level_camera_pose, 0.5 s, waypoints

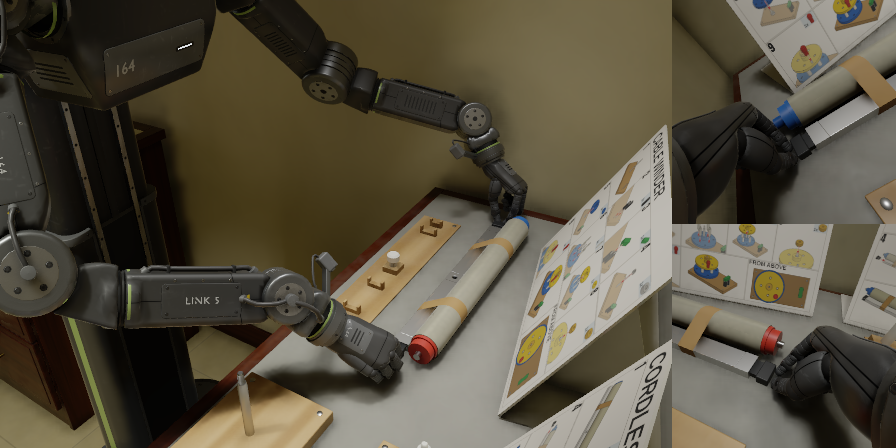R 50 626 671, 30 85 44, 83 0 -56, 0, tips 12 31 104, 13 48 106, 5 37 62, -8 34 55, -18 33 50. L 300 626 1044, -12 97 -19, -83 0 55, 0, tips 13 -32 105, 14 -47 105, 5 -36 62, -8 -34 55, -18 -33 50. Base. Camera 639, -2 51 86, 100 4 0
R512657418530585544583500444000t500500500i500500500m500500500r500500500l500500500 L575656511488597481417500555000t500500500i500500500m500500500r500500500l500500500 B500500500

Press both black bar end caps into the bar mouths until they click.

R515658423530585544583500445000t500499501i500501500 L572657507488597481417500555000t499501500i500499501m499500500 B501500500
